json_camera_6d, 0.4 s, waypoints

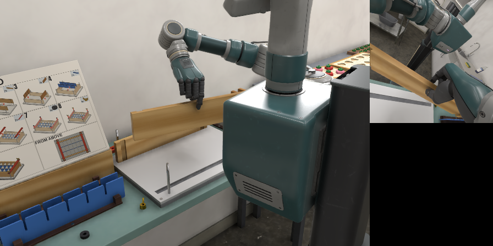R 33 -56 1105, 10 94 32, 40 25 -88, 2, tips 15 35 124, 16 59 125, 7 45 63, -10 42 56, -22 42 51. Base. Camera 660, -3 -90 -43
{"arm": {"position": [0.033, -0.056, 1.105], "rotation": [0.913, -0.210, 0.350, 0.397, 0.254, -0.882], "gripper": 0.002, "thumb": [0.015, 0.035, 0.124], "index": [0.016, 0.059, 0.125], "middle": [0.007, 0.045, 0.063], "ring": [-0.010, 0.042, 0.056], "little": [-0.022, 0.042, 0.051]}, "base": [0.000, 0.000, 0.000]}

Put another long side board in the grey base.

{"arm": {"position": [0.063, -0.022, 1.140], "rotation": [0.782, -0.275, 0.559, 0.611, 0.161, -0.775], "gripper": 0.000, "thumb": [0.020, 0.073, 0.102], "index": [0.024, 0.019, 0.100], "middle": [0.007, 0.045, 0.063], "ring": [-0.010, 0.042, 0.056], "little": [-0.022, 0.041, 0.051]}, "base": [0.000, 0.000, 0.000]}
